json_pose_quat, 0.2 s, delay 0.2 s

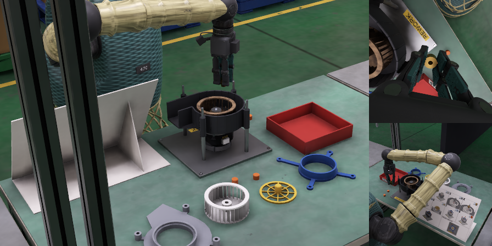R 525 77 164, -1 -1 -100, -41 91 -1, 21. Base. Camera 1816 -1129 987, -68 55 -49, 65 76 -4
{"arm": {"position": [0.525, 0.077, 0.164], "rotation": [0.003, 0.212, -0.977, 0.003], "gripper": 0.021}, "base": [0.000, 0.000, 0.000]}

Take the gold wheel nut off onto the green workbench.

{"arm": {"position": [0.513, 0.161, 0.106], "rotation": [0.001, 0.085, -0.996, 0.001], "gripper": 0.011}}
